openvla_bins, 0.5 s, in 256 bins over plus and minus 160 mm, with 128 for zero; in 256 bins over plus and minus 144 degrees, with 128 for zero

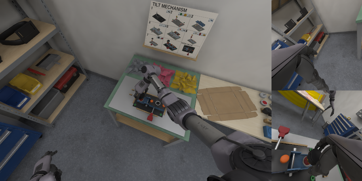R 45 34 900, 0 49 87, -79 53 -29, 62, tips 15 8 124, 24 85 125, 5 85 125, -11 40 66, -27 37 59. L -447 408 664, 0 50 87, 58 71 -40, 96, tips 15 12 123, 26 -105 124, 5 -106 125, -16 -106 122, -40 -102 103. Base. Head -36 60. Camera 1668, 0 -50 -87

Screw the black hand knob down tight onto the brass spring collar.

128 128 127 128 123 121 165 128 128 128 128 128 128 128 128 128 128 128 128 128 128 128 128 128 128 128 128 128 255 128 128 128 128 128 128 128 128 128 128 128 128 128 128 128 128 128 128 128 128
